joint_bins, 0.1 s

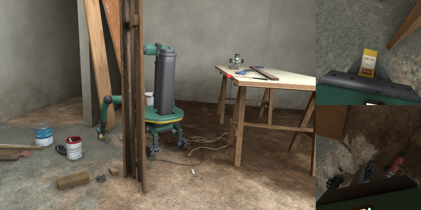R joints 32 5 28 133 -4 43 9, 358 -222 355, 0 0 -100, -18 -98 0, 30. L joints 81 81 28 100 -25 -7 -55, 403 504 27, 51 -1 -86, -2 -100 0, 47. Torso joints 13. Base. Camera -1822 1163 1017, 81 -52 -25, -53 -85 4

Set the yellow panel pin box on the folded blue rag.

128 128 128 128 128 128 128 71 129 119 129 136 130 129 130 105 128 128 128 128
